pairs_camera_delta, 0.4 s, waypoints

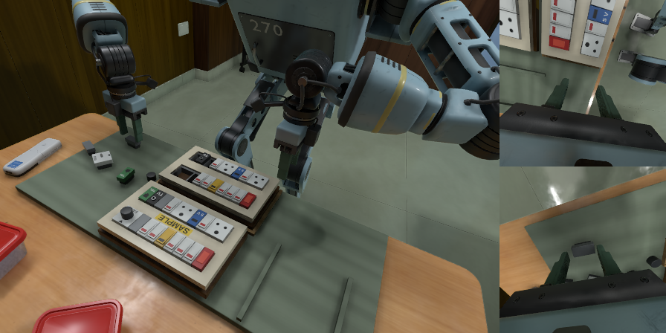R -343 -95 803, -10 78 62, 85 38 -35, 52. L 85 -1 615, -9 77 63, 47 -52 71, 52. Base. Camera 519, 9 -78 -62

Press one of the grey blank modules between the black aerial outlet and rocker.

R: position x=+0 y=+9 z=+6 rotation rx=+0.6 ry=+0.4 rz=-0.3 grip=-21 | L: position x=+0 y=+0 z=+0
